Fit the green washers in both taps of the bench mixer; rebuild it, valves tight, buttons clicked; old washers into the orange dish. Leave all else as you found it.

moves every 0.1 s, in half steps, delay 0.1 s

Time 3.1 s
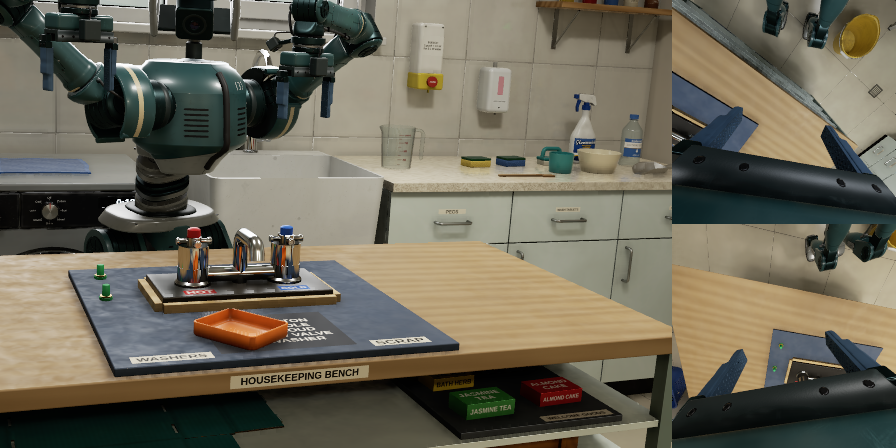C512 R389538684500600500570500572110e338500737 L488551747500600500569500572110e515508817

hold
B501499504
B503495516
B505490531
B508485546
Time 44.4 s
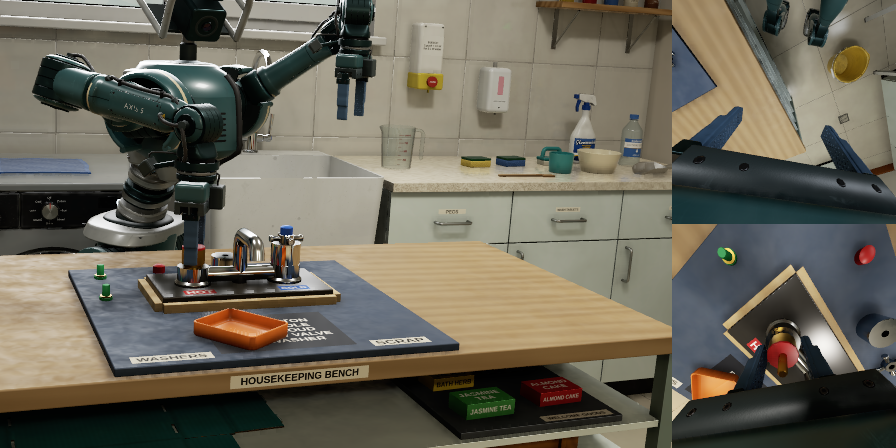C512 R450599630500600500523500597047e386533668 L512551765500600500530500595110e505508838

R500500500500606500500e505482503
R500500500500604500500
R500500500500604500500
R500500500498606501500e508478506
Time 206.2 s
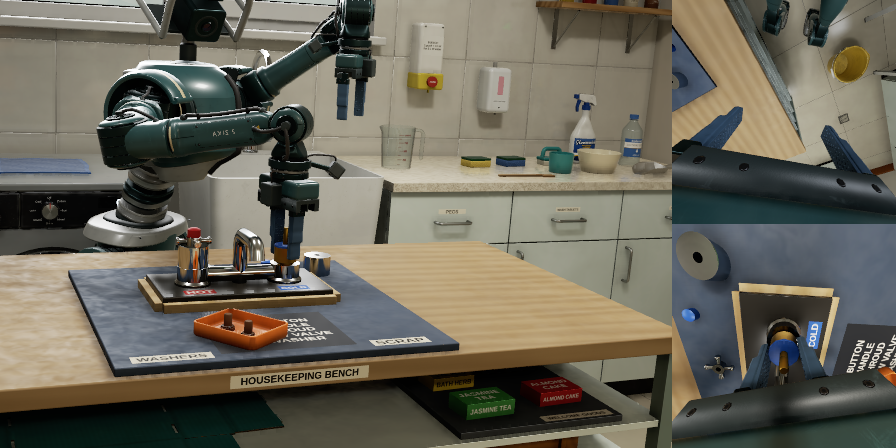C512 R486598644500600499562499422040e414557663 L512551765500600500530500595110e504508838

hold
hold
R499498498500490500500
R499498498500452500500
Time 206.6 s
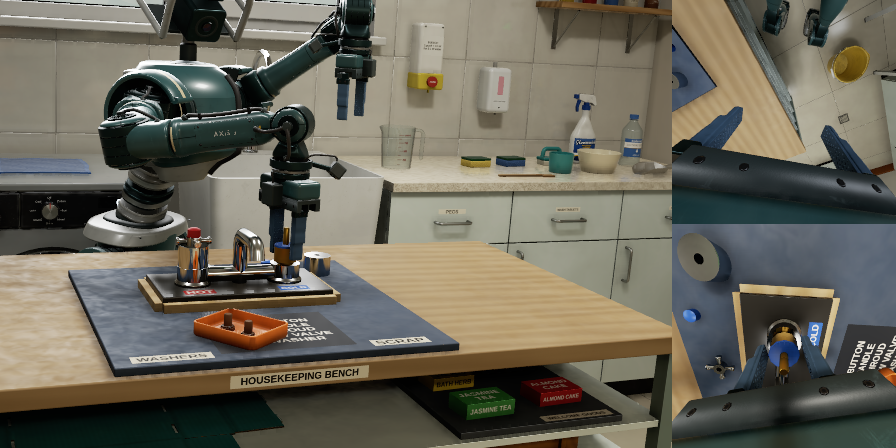C512 R487598644500600500564500423047e415557663 L512551765500600500530500595110e504508838

R500500500502414499500e499492498
R500502500502398499500
R500500500502396499500
R500500500500396500500
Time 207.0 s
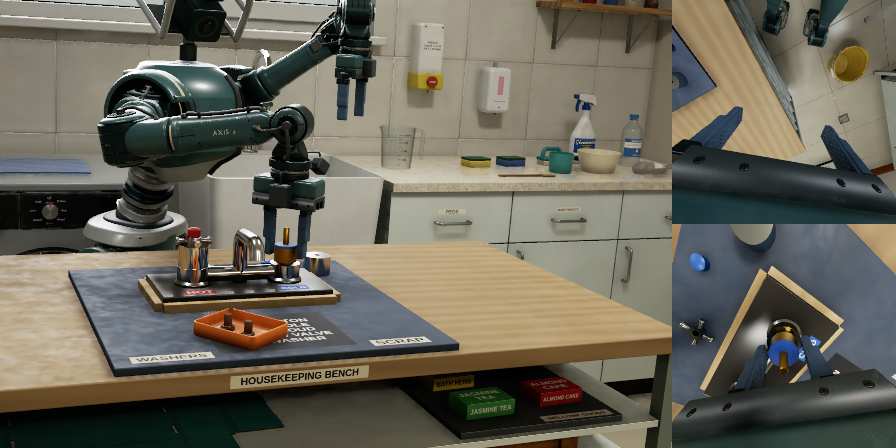C512 R487598644500600500599500483047e414556663 L512551765500600500530500595110e504508838

R500500500500394500500
R500500500500394500500
R500500500502396499500
R500500500502396499500e502494499
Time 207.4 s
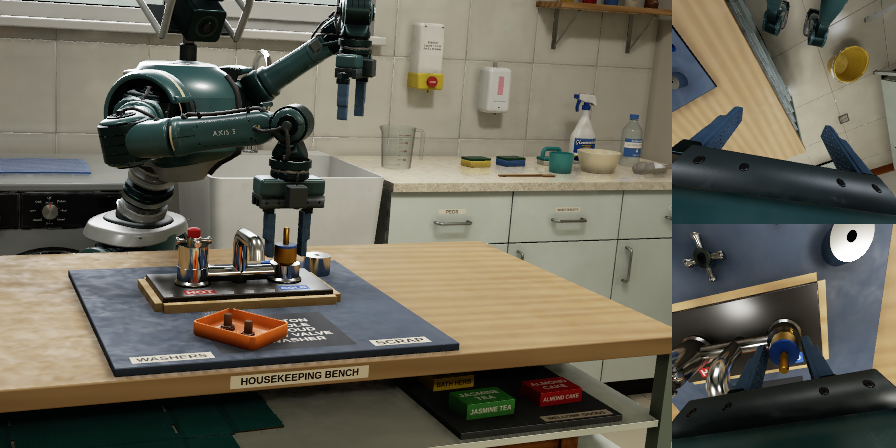C512 R487598644500600500582500558047e414556663 L512551765500600500530500595110e504508838

R500500500500394500500
R500500500500394500500
R500500500500396500500
R500500500502396499500
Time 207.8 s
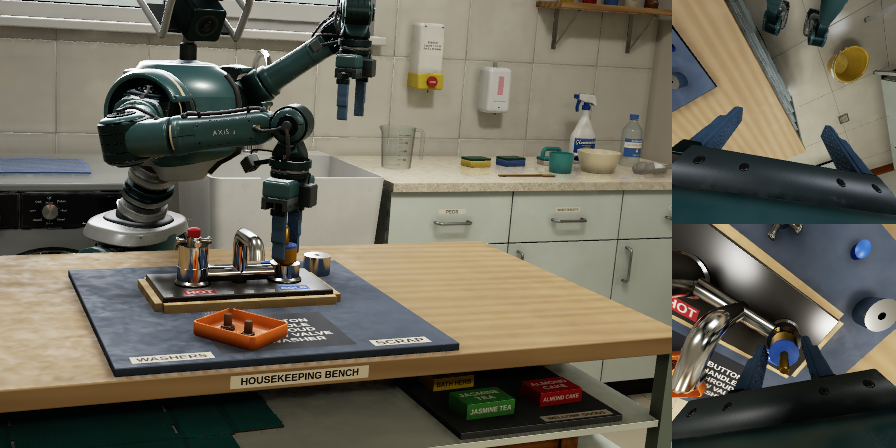C512 R487598644500600500517500599047e414556663 L512551765500600500530500595110e505508838

R500500500502394499500
R500500500500394500500e502494499
R500500500500396500500
R500500500500396500500
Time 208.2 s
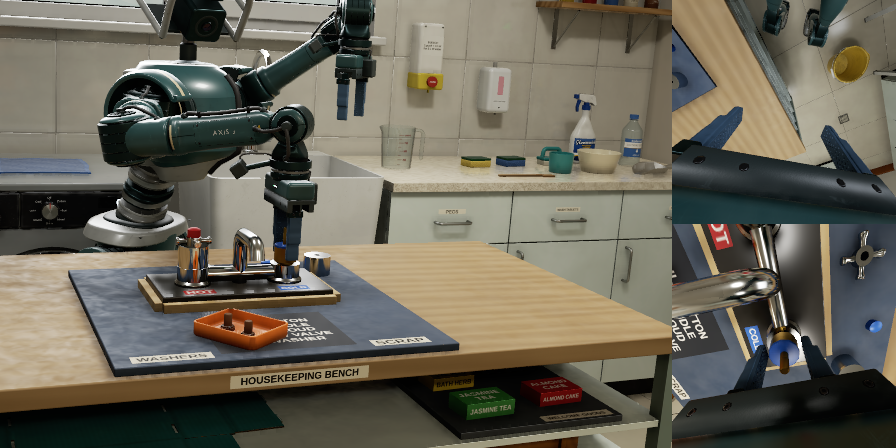C512 R487598644500600500442500582047e414555663 L512551765500600500530500595110e504508838

R500500500500396500500
R500500500500396500500
R500500500502394499500
R500500500502394499500e494494500
